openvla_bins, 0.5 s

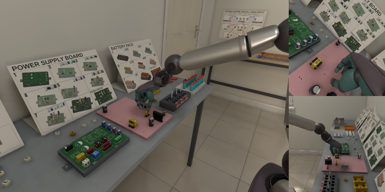R -1 50 771, -3 89 45, -91 -21 36, 8, tips 15 30 124, 15 63 125, 6 43 74, -10 40 66, -21 40 59. Base. Camera 1251, 2 -89 -45

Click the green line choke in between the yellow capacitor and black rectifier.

184 134 157 129 157 143 23 128 128 128 128 128 128 128 128 128 128 128 128 128 128 128 128 128 128
